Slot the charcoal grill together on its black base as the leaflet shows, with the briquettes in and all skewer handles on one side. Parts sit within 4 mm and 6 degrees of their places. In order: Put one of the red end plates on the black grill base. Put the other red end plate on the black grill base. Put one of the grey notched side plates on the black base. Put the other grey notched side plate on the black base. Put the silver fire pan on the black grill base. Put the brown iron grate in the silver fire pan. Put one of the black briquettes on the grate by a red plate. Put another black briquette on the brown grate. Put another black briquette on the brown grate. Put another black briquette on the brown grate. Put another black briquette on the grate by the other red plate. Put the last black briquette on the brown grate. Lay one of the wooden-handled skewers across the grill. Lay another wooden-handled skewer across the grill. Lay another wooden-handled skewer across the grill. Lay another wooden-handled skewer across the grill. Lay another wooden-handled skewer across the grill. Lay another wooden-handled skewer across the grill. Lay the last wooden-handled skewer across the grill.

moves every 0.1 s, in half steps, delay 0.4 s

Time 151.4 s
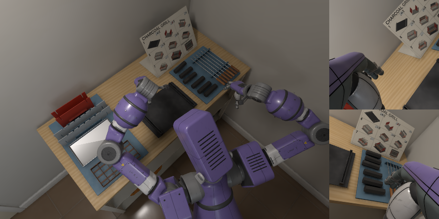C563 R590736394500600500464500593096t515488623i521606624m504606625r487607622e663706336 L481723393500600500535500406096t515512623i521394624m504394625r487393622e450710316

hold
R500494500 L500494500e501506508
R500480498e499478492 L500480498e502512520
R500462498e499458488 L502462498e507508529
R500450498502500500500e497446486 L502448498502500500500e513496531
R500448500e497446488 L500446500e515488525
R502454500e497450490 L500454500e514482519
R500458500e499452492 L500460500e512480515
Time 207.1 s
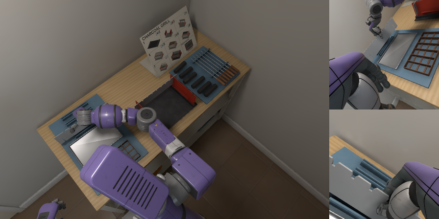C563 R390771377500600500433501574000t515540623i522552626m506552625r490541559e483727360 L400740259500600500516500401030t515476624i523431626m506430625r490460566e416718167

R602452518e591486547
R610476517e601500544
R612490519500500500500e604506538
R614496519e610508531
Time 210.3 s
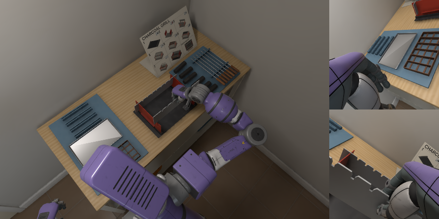C563 R520751396495600505432493573000t515539624i524552625m506552625r490543556e600718333 L400740259500600500516500401030t515476624i523431626m506430625r490460566e416718167

R502510500
hold
R500496500
hold
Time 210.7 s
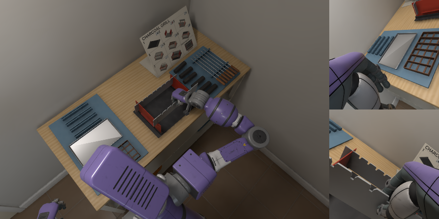C563 R520758396492599509432488572000t515539624i524552625m506552625r490543556e601717331 L400740259500600500516500401030t515476624i523431626m506430625r490460566e416718167

R498500498
R500514498
R500530498
R502538500502502500500
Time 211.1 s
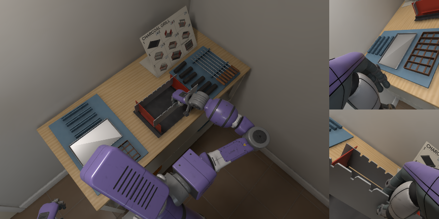C563 R520759396492599509432488572000t515539624i524552625m506552625r490543556e601717331 L400740259500600500516500401030t515476624i523431626m506430625r490460566e416718167

R500536500
R502530500e500506500
R502528500e498508502
R502530500
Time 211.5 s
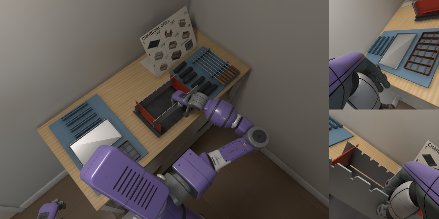C563 R520763396492599509432488572000t515539624i524552625m506552625r490543556e601717331 L400740259500600500516500401030t515476624i523431626m506430625r490460566e416718167

R500534500
R500530500
R500524498
R500512498
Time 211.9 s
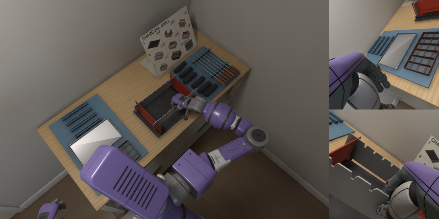C563 R520771396492599510432488573000t515539624i524552625m506552625r490543556e601718331 L400740259500600500516500401030t515476624i523431626m506430625r490460566e416718167

hold
hold
R500500500t501511496i499494498m500494497 L495506515496506498500
Rt500499500i500499500m500499500 L489514531490512499500
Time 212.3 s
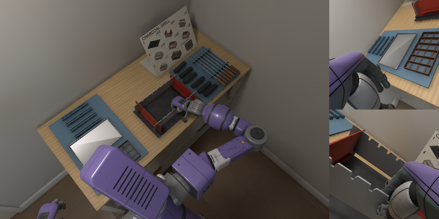C563 R520777396492599510432488573000t515539624i524552625m506552625r490543556e601718332 L400740259500600500516500401030t515476624i523431626m506430625r490460566e416718167

Ri500501500m500501500 L481524552484520500500
R500496500t500499500i500502500m500502500 L477532567480526500500
R500478500t500499500i500503500m500503500 L476536577476530500500
R498456498t500498500i500503500m500503500 L476538581476530500500
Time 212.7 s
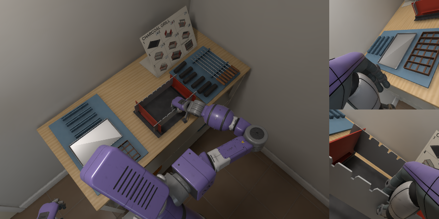C563 R520777396492599510432487573000t515539624i524552625m506552625r490543556e601718332 L399741260500600498513498401030t515476624i523431626m506430625r490460566e411718170

R486432497496494498500t500491500i500510500m500510500r500498504e495502509 L476538583476530502500
R471422495493486495500t500487500i500514500m500514500r500499505e487506527 L476536579476530504500e446510620
R451434493491474489500t500490500r500499505 L476538581477532506500
R437462490488468485500t500495500r500499506 L476538581477532508500
